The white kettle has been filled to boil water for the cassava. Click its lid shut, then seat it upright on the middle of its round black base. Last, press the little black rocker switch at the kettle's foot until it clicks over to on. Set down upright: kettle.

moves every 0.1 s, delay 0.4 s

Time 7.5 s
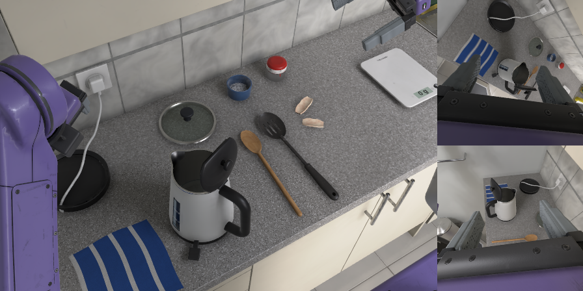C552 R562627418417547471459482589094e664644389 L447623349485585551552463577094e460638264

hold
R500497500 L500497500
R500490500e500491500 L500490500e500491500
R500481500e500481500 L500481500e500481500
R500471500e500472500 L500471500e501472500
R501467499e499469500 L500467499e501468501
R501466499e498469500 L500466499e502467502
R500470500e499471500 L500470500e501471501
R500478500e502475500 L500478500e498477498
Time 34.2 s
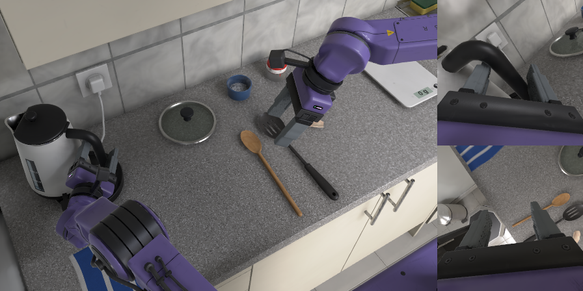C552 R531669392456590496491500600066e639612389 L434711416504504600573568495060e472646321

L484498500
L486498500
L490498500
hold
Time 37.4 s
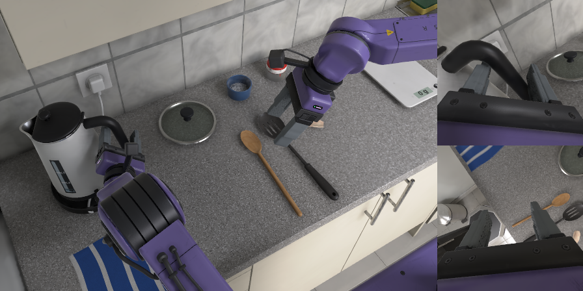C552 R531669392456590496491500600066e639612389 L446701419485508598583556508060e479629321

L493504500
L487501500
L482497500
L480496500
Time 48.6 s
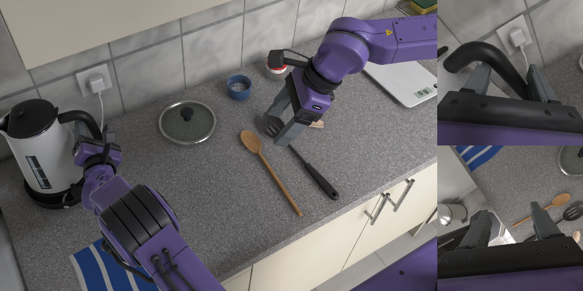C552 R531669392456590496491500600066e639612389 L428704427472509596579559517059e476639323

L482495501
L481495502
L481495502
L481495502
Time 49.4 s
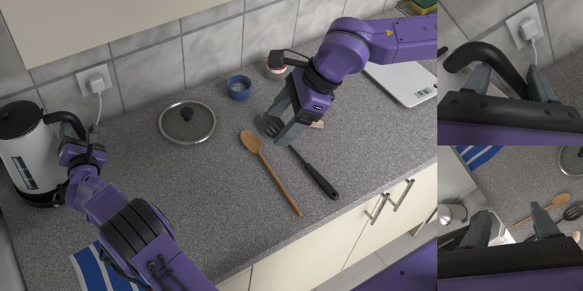C552 R531669392456590496491500600066e639612389 L418707429472510596579559517059e474649323

L492492500500500507500
L498489498501500508500
L504486498501500509500
L506484497501500510500
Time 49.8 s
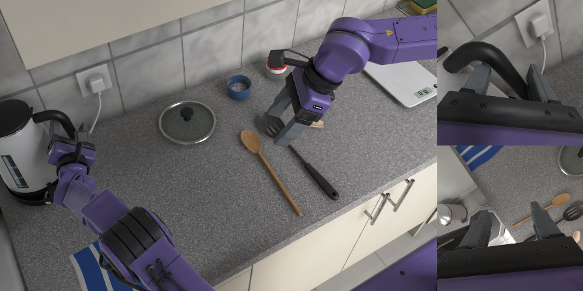C552 R531669392456590496491500600066e639612389 L412707430472510596579559517059e473655323

L507484497501500510500
L507486497501501510500
L505490496501502509500
L503492496500502508500
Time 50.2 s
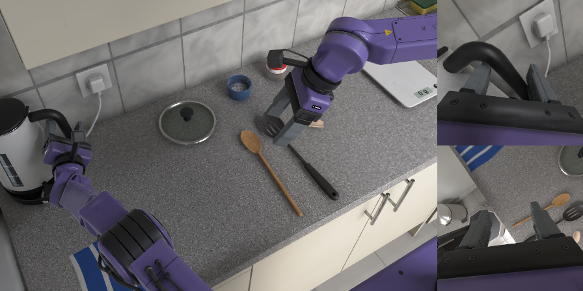C552 R531669392456590496491501600066e639612389 L410706429472508596577561518059e473656323

L502494496500502508500
L502495497500502508500
L502495497
hold
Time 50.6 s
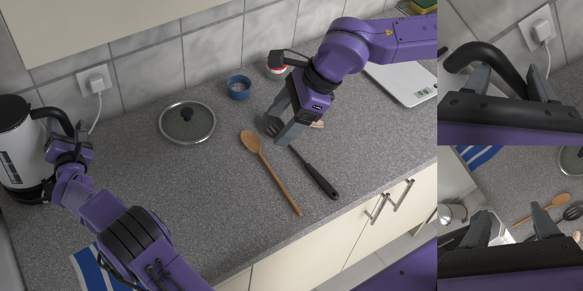C552 R531669392456590496491500600066e639612389 L412704429472505596575564518059e473653323

hold
hold
L498496499499500508500
L495498498500500508500
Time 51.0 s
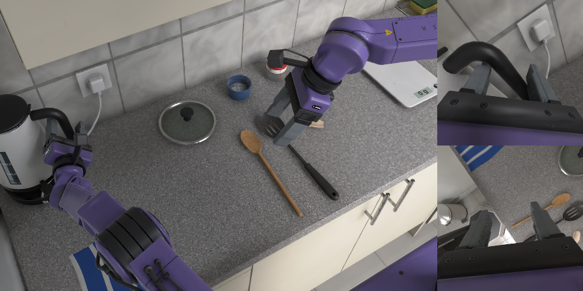C552 R531669392456590496491500600066e639612389 L412704428474504597574565517059e473654323

L495501498
L498505498500500507500
L500506498500500507500
L502506498
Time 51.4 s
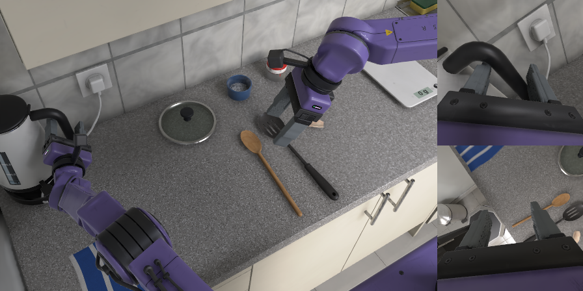C552 R531669392456590496491500600066e639612389 L411704428474504597574565517059e473654322

hold
hold
hold
hold
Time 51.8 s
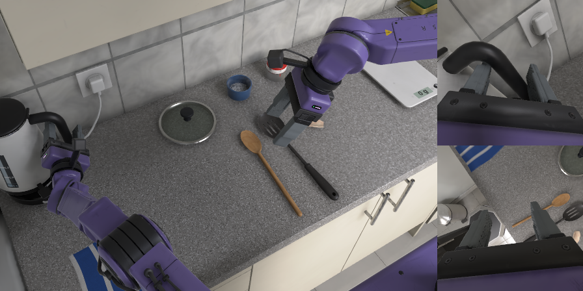C552 R531669392456590496491500600066e639612389 L410707428474503597573566517059e473659322

hold
hold
hold
hold
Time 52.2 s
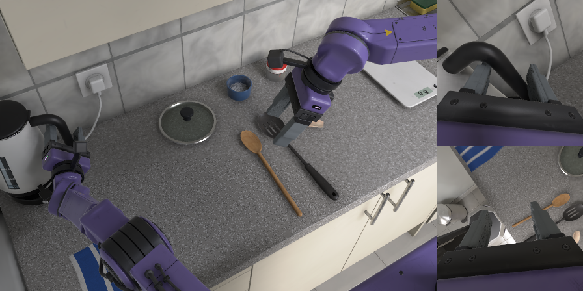C552 R531669392456590496491500600066e639612389 L410708428474502597572567518059e473661322

L504495499
L506496499500500507500
L509496500
L510495500
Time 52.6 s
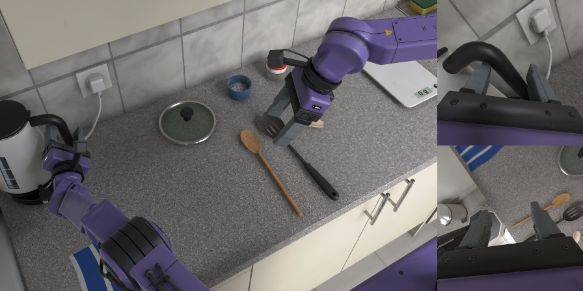C552 R531669392456590496491500600066e639612389 L410709428474502597572567518059e473661322

L511495500
L511494500499500505500
L510494501
L510494501
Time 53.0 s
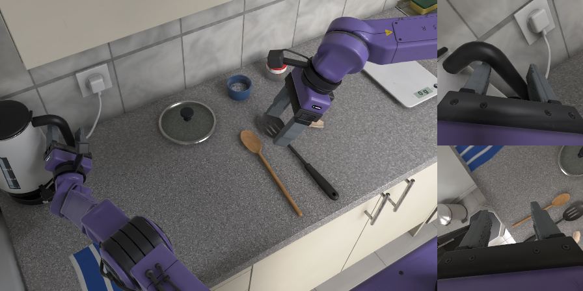C552 R531669392456590496491500600066e639612389 L411709428474502597572567518059e473661323

L510494501
L510494500
hold
hold
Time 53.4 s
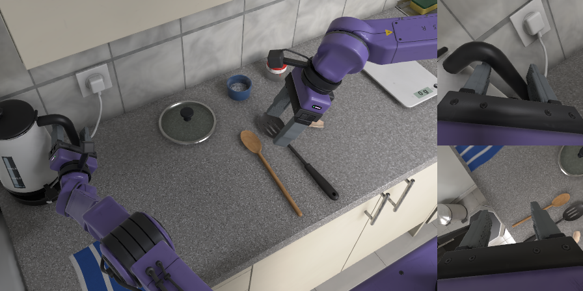C552 R531669392456590496491500600066e639612389 L414709428474502597572567518059e473658323

hold
hold
L501494499
L501495500500499506500
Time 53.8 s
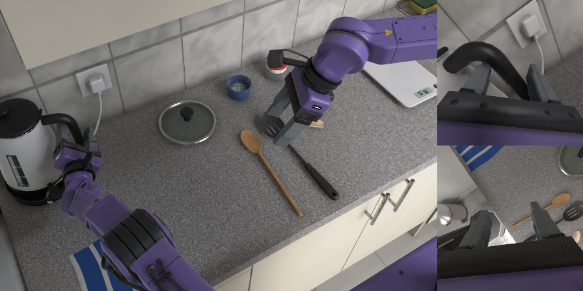C552 R531669392456590496491501600066e639612389 L416709429474502597572567517059e474657324

L501495501499498506500
hold
L502495501499498505500
L501495500
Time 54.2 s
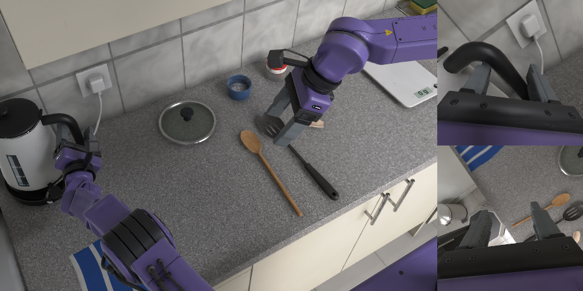C552 R531669392456590496491500600066e639612389 L416709429474502597572567517059e474657324

L501495501500498505500
hold
L501495501499498506500
L501495501499498506500
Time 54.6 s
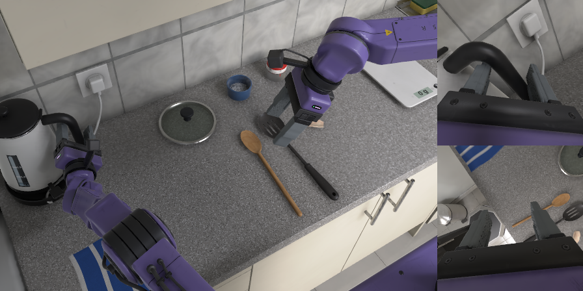C552 R531669392456590496491500600066e639612389 L416709430473503596572567519059e474657324

L501495501499498506500
L502494500499498506500
L502494500
L502494500499498505500
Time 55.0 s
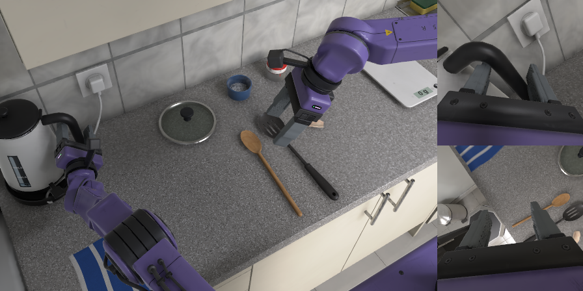C552 R531669392456590496491500600066e639612389 L415710430471503596572566520059e474658324

hold
L502494500499498505500
L502495500499498506500
L502494500499497506500
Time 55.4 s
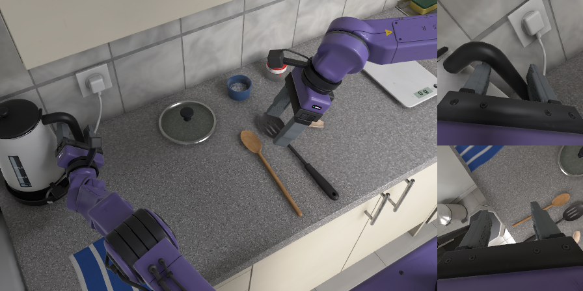C552 R531669392456590496491500600066e639612389 L415710431469503595572567521059e475658324

L502494500
L502494501500498506500
L502494501500498505500
hold
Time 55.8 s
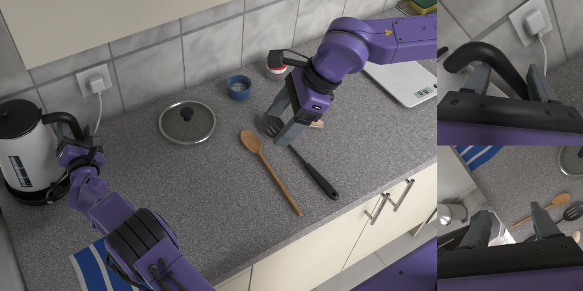C552 R531669392456590496491500600066e639612389 L415710431467504594572566522059e475658325

L502495500499498505500
L501495499499498506500
L501494500499497506500
hold
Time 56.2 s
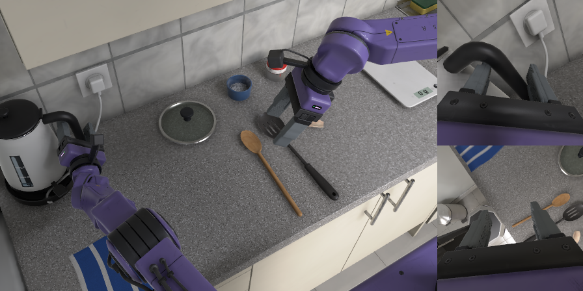C552 R531669392456590496491500600066e639612389 L415710432465503594571566524059e475659325

L502494500499498506500
L502495500499498506500
L502494500499498506500
L502494500499498505500
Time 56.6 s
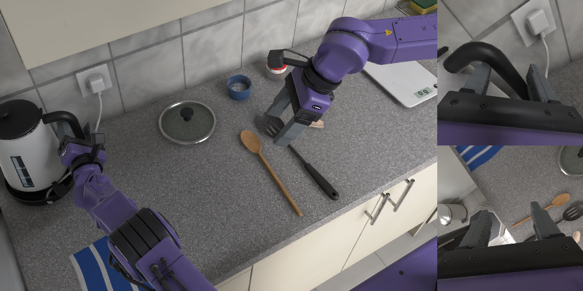C552 R531669392456590496491500600066e639612389 L415710432463503593570566526059e476659325

L502494500499498505500
L502494500499498505500
L502494500499498506500
L502494500499498506500
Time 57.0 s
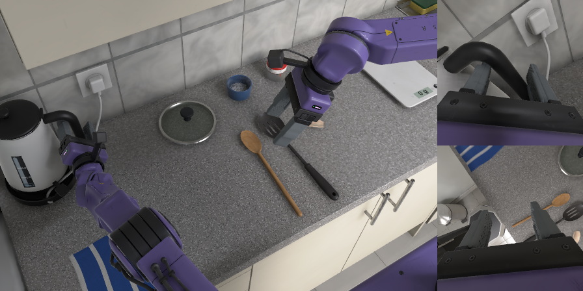C552 R531669392456590496491500600066e639612389 L415710433461503592570566527059e476659326

L502494500499497506500
L501494500
L502494500499498505500
L501494500499498505500
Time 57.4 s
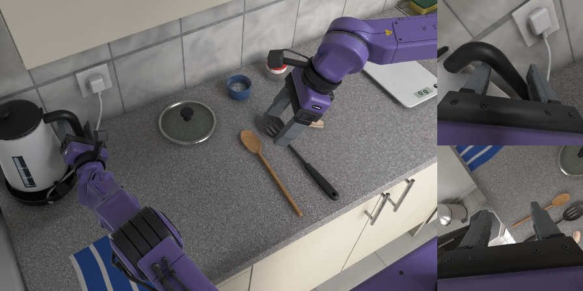C552 R531669392456590496491500600066e639612389 L415710433459503591569566529059e476659326

L502494500499498506500
L502494500499498506500
L502494500499498506500
L502494500499498505500
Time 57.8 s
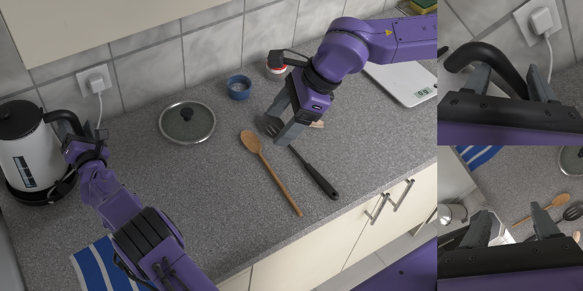C552 R531669392456590496491500600066e639612389 L414710434457503590569566531059e477660326

L502494500499498505500
L502494500499497505500
hold
L501494499498498506500
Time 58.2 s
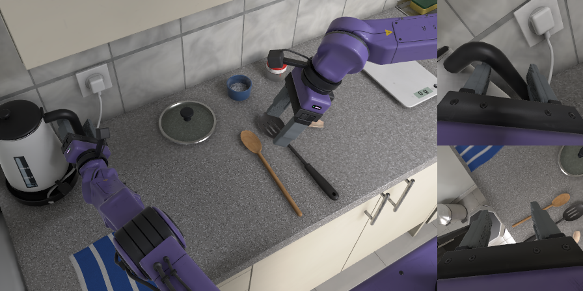C552 R531669392456590496491500600066e639612389 L414710434455503589568566532059e477660327

L501494499498498505500
L501494500498498505500
hold
L502494500499498506500
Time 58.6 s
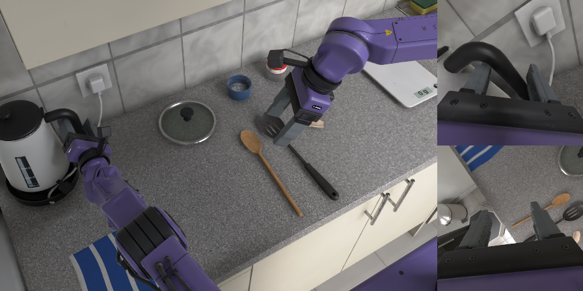C552 R531669392456590496491500600066e639612389 L414710434453502588567566534059e478661327

L502494500499498506500
L502494500499497506500
hold
L502494499498498505500
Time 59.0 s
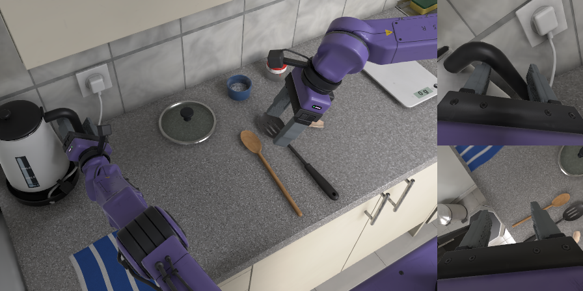C552 R531669392456590496491500600066e639612389 L414710435451503587567566535059e478661327

L501494499498498505500
L501494500498498505500
L501494500498498506500
L502494500498498506500
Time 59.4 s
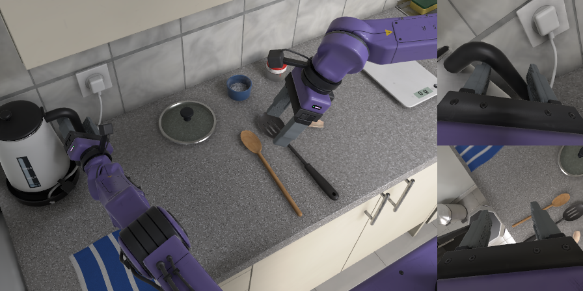C552 R531669392456590496491500600066e639612389 L414710435449502586566566537059e479662328

hold
hold
hold
hold
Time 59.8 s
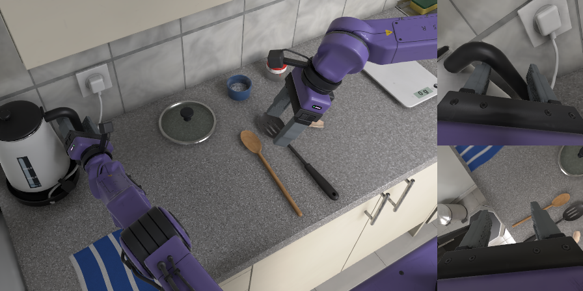C552 R531669392456590496491500600066e639612389 L413710436448502585565566538059e479663328

L502494498498499505500
hold
L504494496498501505500
L505494495498504506500
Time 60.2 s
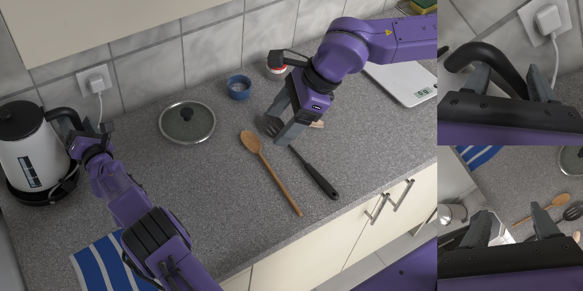C552 R531669392456590496491500600066e639612389 L413710436447502585564566539059e479663328

L507495493498506506500
L507495492498507506500
L507496491497507506500
L506496491498506506500
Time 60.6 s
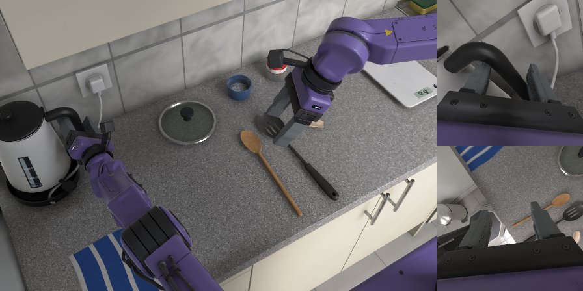C552 R531669392456590496491501600066e639612389 L414710436447503585565566538059e479663328

L506496491498506506500
L507496491498507507500
L507496491498507506500e497491497
L507495490498507506500e497491498
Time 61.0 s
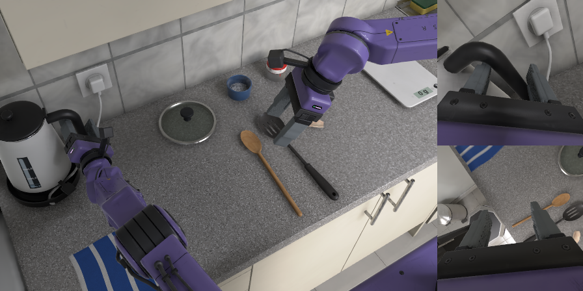C552 R531669392456590496491501600066e639612389 L416710434454503589567566533059e478660327

L506495490498507506500e497493499
Re500501500 L506496490499507506500e498496498
Re500502500 L506495491499506506500e498497498
L506495493499505506500e498496499
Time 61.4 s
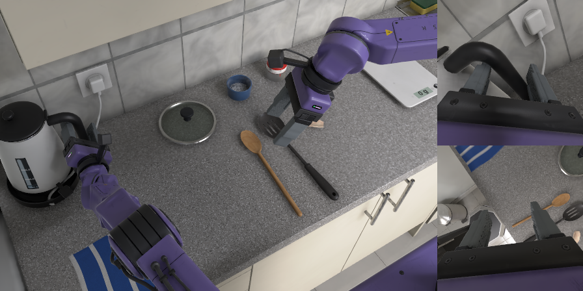C552 R531669392456590496491501600066e639612389 L417711431461502592569567528059e476657326

Le498497499
L503495496499502506500
hold
L502494498
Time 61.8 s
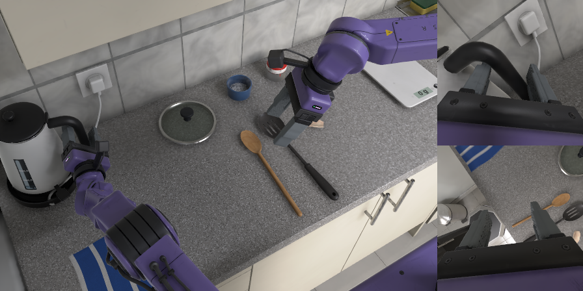C552 R531669392456590496491500600066e639612389 L418711429467502594570567523059e475656325

hold
hold
L501494501498499506500
L501494504497497506500
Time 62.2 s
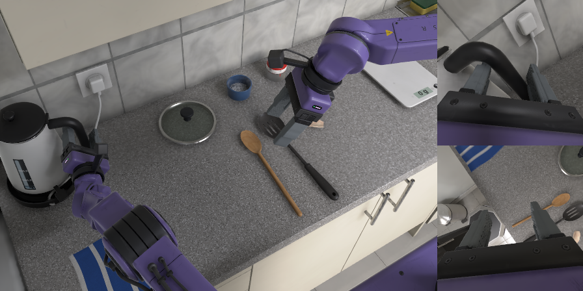C552 R531669392456590496491500600066e639612389 L419711428470502595571567521059e474655324

L500494506496496507500
L501495507496495507500
L500495507496495507500
L500494507497495506500
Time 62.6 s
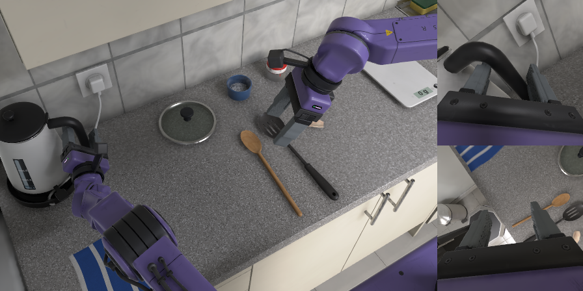C552 R531669392456590496491500600066e639612389 L419711428470502595571567521059e474655324

L500494506498494506500
L500494505499494506500
L500494504499493506500
L499494504499493506500
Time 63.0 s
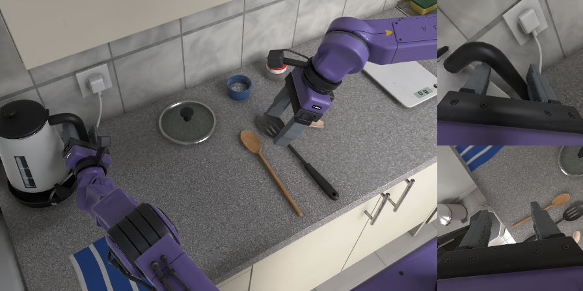C552 R531669392456590496491500600066e639612389 L418711431465505593569569522059e476655325

L500494504499493506500
L499494503499493506500
L499493503499493506500
L499493503499493506500
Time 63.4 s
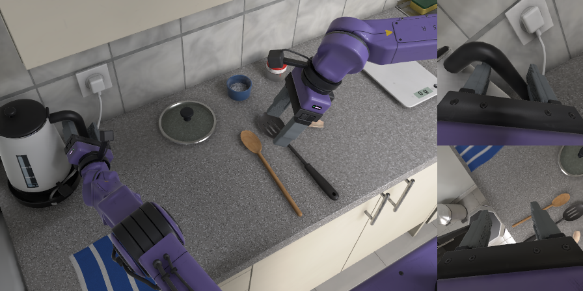C552 R531669392456590496491500600066e639612389 L417711433458505591567569527059e477657326

L499493503499493506500
L499494503499493506500
L499495503498493505500
L499494503498493505500
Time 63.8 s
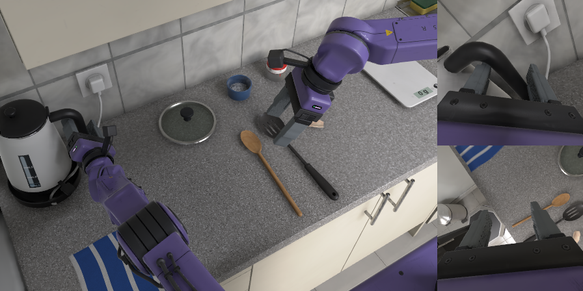C552 R531669392456590496491500600066e639612389 L416711434452505588565569531059e479658328

L499494503498493505500
L499494503498494506500
L499494502499494506500
L500494501498495506500
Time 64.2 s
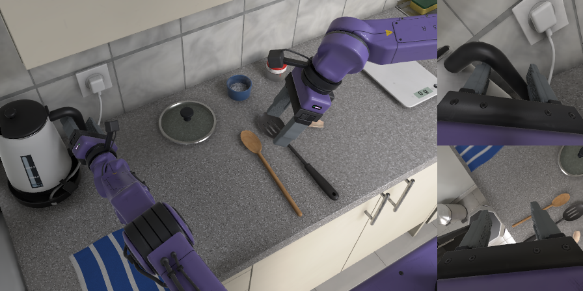C552 R531669392456590496491500600066e639612389 L415711436445505583562569537059e480661329

L501495500498496505500
hold
hold
hold
